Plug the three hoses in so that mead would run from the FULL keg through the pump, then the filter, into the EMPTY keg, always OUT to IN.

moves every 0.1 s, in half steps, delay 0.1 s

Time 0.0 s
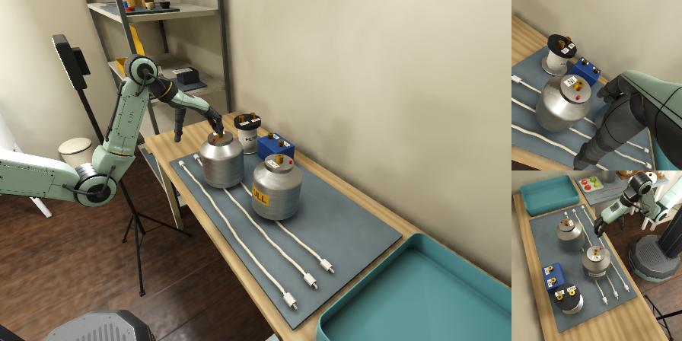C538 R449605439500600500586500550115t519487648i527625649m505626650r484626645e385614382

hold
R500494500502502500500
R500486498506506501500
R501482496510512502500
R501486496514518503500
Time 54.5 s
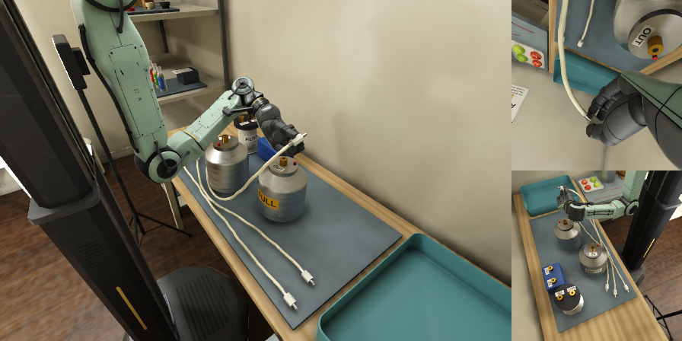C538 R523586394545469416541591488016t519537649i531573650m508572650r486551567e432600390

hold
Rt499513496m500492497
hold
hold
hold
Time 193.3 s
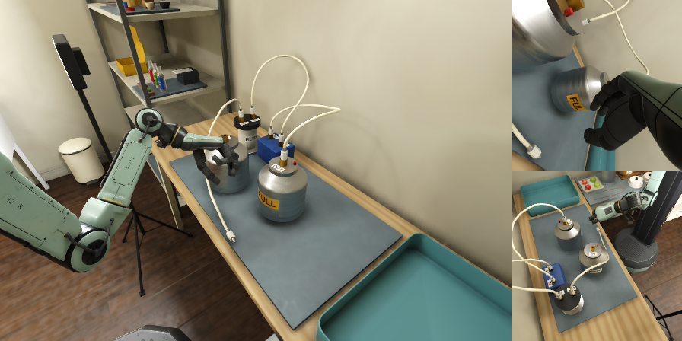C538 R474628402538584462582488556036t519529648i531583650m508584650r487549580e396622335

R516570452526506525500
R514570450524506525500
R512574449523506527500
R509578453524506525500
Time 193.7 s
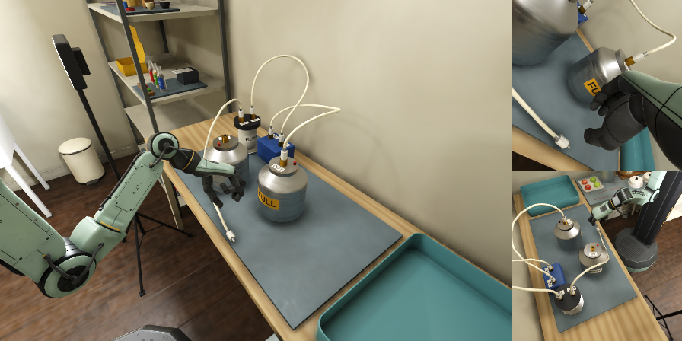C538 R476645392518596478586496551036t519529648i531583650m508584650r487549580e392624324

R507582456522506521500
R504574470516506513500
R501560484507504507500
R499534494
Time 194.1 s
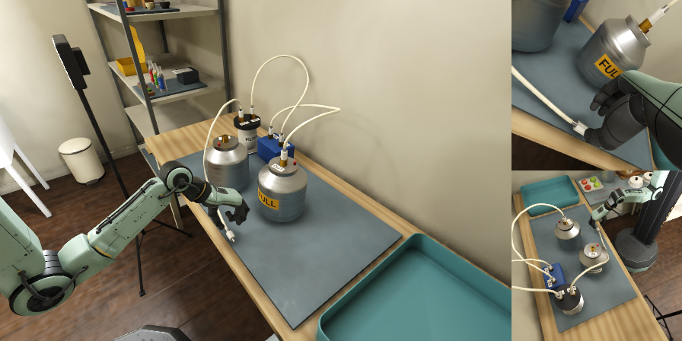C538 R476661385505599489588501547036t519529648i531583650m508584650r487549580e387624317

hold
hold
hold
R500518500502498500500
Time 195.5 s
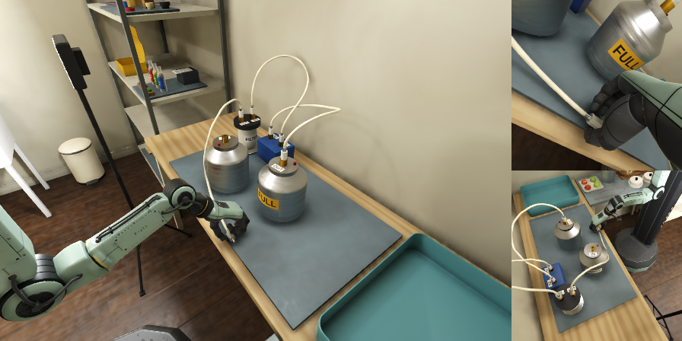C538 R476671385506599490587499549033t520530648i531582650m508582650r487549580e385624315

Rt500504500i500494500m500495500
Rt500503500i500494500m500495500
Rt500503500i500494500m500495500
Rt500503500i500493499m500495500
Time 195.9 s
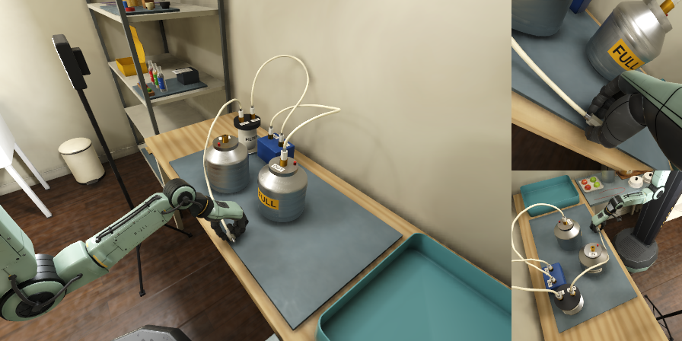C538 R476671385506599490587499549022t520534648i531575651m508576650r487549580e385624315

Rt500504500i500493499m500495500
Rt500501500i500498500m500499500
Rt500507498i499497499m500498498r500500499
Rt501513496i498495498m500496497r500500496
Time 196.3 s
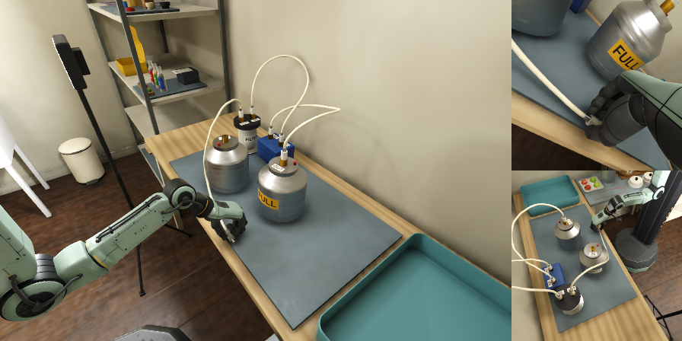C538 R476671385506599490587499549019t520534649i531572651m508573650r487549580e385624315

Rt501516495i498492497m499493497
R500486502r500500496
R502458502502500500500i499491497r500500497
R502430511507500504500r500500497
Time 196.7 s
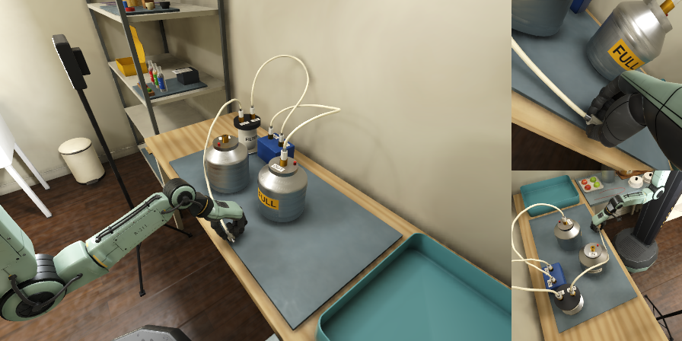C538 R476669386506599490587499549016t519537648i531572650m508572650r487549575e385624316

R498414520513502507500r500500497
R494412531520502510500t502515496r500501497
R492420541528502514500
R493430546532502514500r500501497
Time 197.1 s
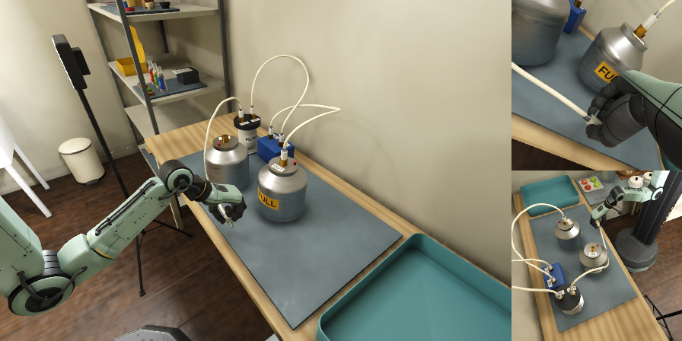C538 R475651391501600503588498548016t519536648i531571650m508572650r487549571e389624320

R495438548532500514500
R494446550532500514500
R492450549534502515500r500501498
R492454549533502517500
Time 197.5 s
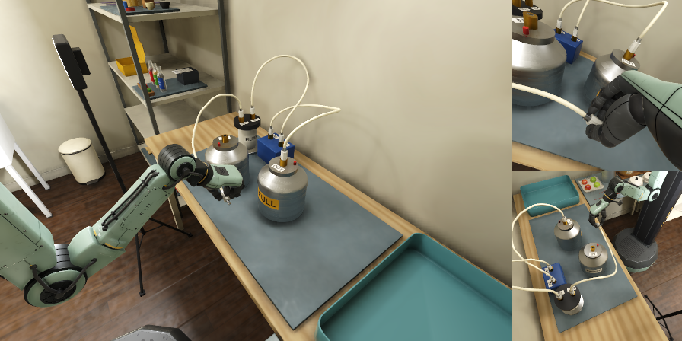C538 R473638403491596526588496547016t519536648i531571650m508572650r487550569e394624323

R493458547531500516500
R495460548532500514500
R495462548534500515500
R495464548533500517500
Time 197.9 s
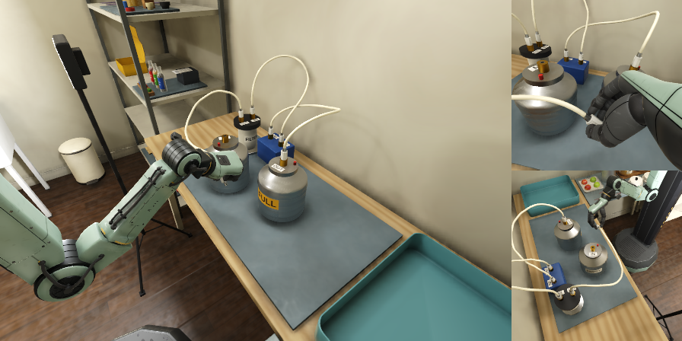C538 R471628415480585549589495545016t519536648i531571650m508572650r487551567e397623325

R497464548531500516500
R498466551532500514500
R500470551532500514500
R502472551531500516500
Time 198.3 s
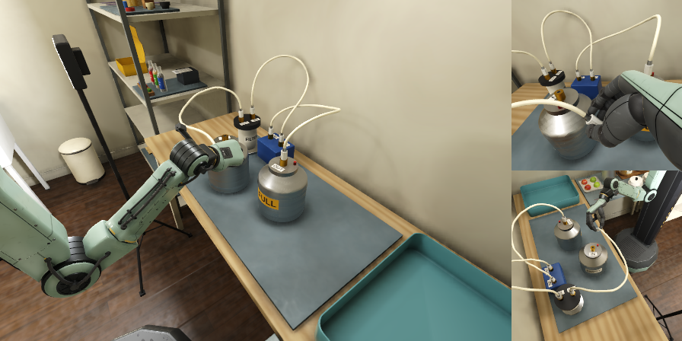C538 R470619427471568567590495544016t519536648i531571650m508572650r487551567e399623327

R502472551533500517500
R500474553533500517500
R500478553531500516500
R500478553531500516500
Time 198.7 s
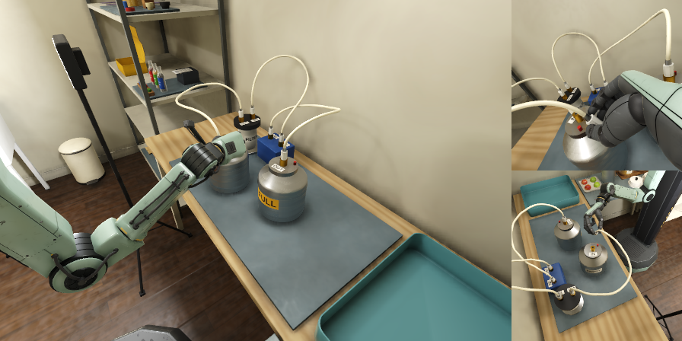C538 R470612439463546581590495544016t519536648i531571650m508572650r487551567e402622329

R502478551531502516500
R500480553531502516500
R498486553529500516500
R499500545524502513500
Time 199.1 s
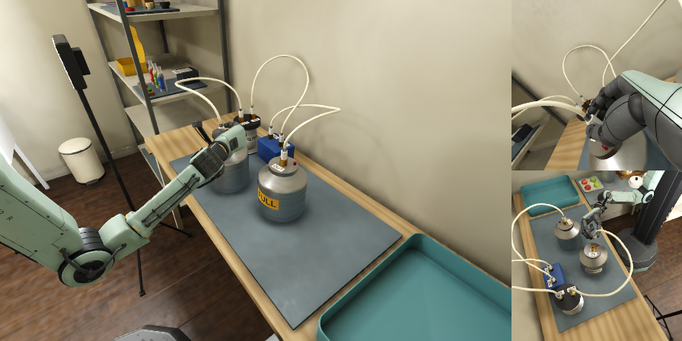C538 R470607451459521589590496543016t519536648i531571650m508572650r487551567e404622333

R502520531518502512500
R501526516
R501514506504502503500
hold
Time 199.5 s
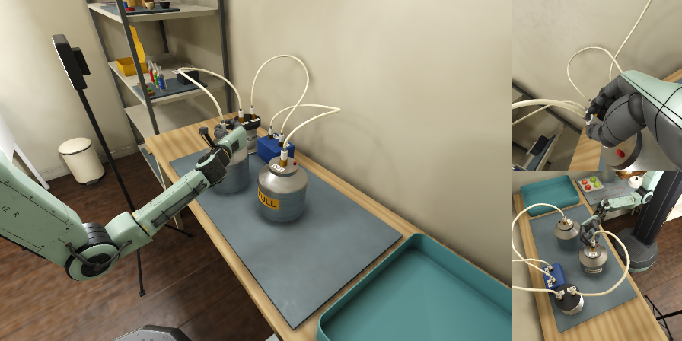C538 R471609457458508590591498542016t519536648i531571650m508572650r487551567e405621334

hold
hold
hold
hold
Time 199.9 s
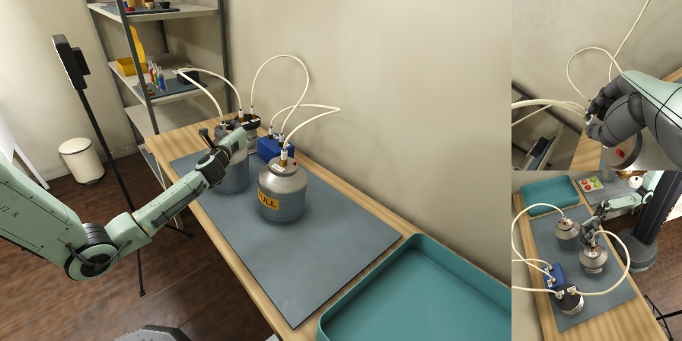C538 R471609457459508591591498542016t519536648i531571650m508572650r487551567e405621334

hold
hold
hold
hold
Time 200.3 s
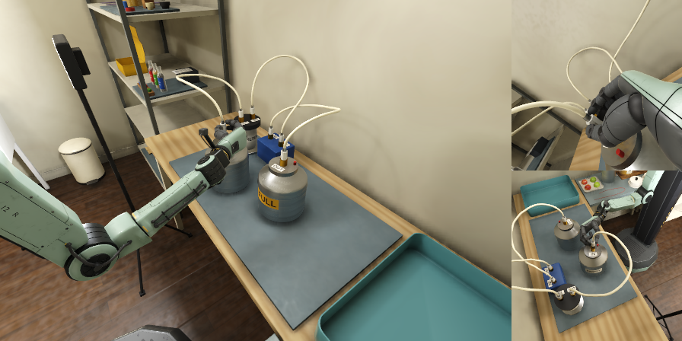C538 R471609457459508591591498542016t519536648i531571650m508572650r487551567e405621334

hold
R502500500497500504500t503519494i498489496m500491496
R504502503493500507500t505532488i497483493m500485493r500500501
R504506503t506540483i496478491m499481491
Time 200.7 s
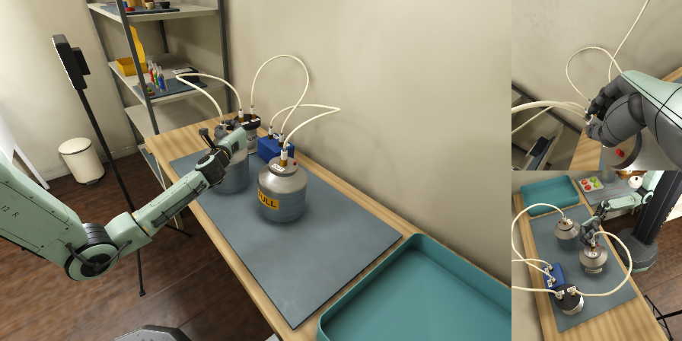C538 R471609458459509591591500542016t519537648i531571650m508572649r487551567e405621335

R500508502496500497500t506540482
R500510500t506540482r500501500
R500510500
R500510500i495477491
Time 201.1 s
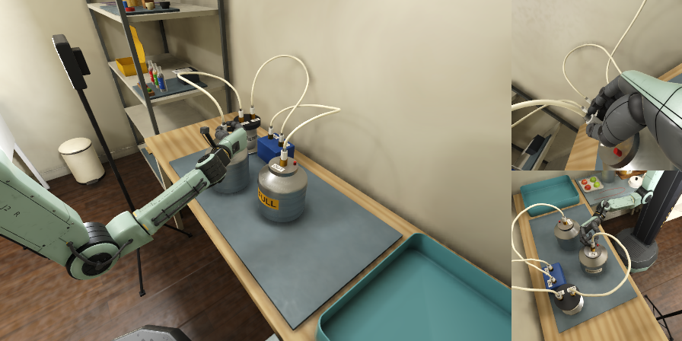C538 R471612458459511590591501541014t520538648i531571650m508572649r487552568e405621335

R500508500
R498508500
R498510500500500498500
R498512500
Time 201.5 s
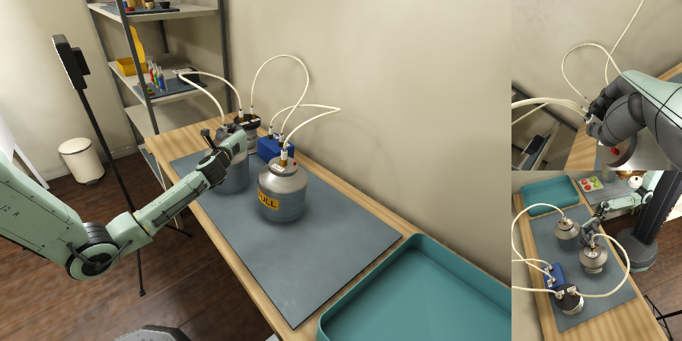C538 R471612458459511590591500541015t520538648i529572651m507572649r487552568e405621335

R498514500498500500500
R498510502498500498500
R498512502t504538483i498475490r500500499
R496516499498500498500
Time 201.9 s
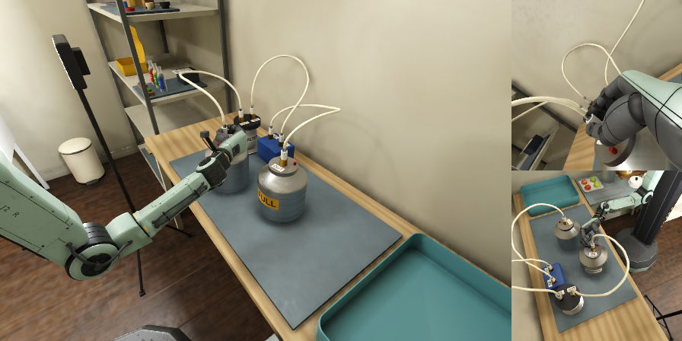C538 R471614458459511591591499541014t521538648i528573651m507572649r487552568e405621334

R496518499499500496500
R496520501499500494500
R496522501497500493500
R496524501497498493500
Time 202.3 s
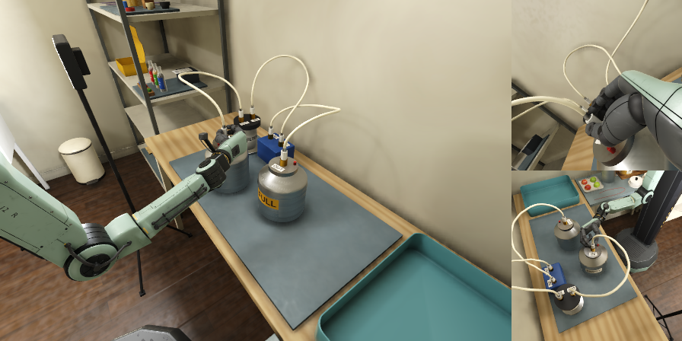C538 R471615458460512591591494541014t522538648i530572651m508571649r487552567e405621334

R496524501499498496500
R496524501499500496500
R494526501499500496500t501538483i497475489
R494526501t502539483i497476490
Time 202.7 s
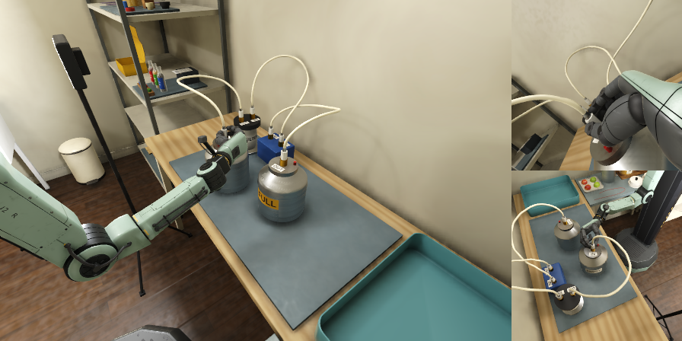C538 R471616458461513591591490541014t523539648i530573651m508571649r487552567e404621334

hold
R495514503495498505500
R497506504494498511500
R499498504496500511500
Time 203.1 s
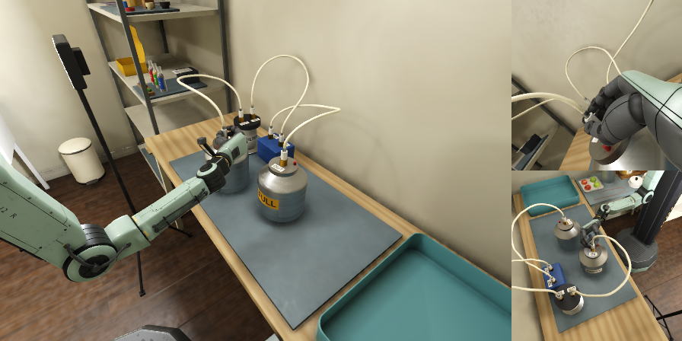C538 R471616457460513591591492541014t524539648i532574651m508571649r487552567e405622334

R500492502498500508500
R498494502
R498498502
Rt504539482i496477491
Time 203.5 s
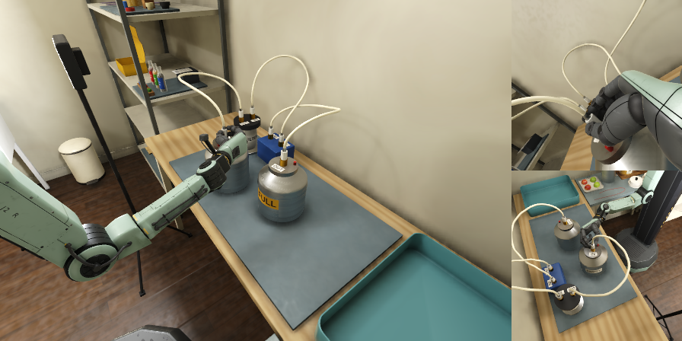C538 R471616458459512591591496541014t522539648i532573651m507571649r487552567e404622334

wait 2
Rt502521493i497488496m500490496
Rt499500500i499500500m500499500
Rt500499500i499501500m500501500
Ri500501500
Rt500500499i500501500m500501500
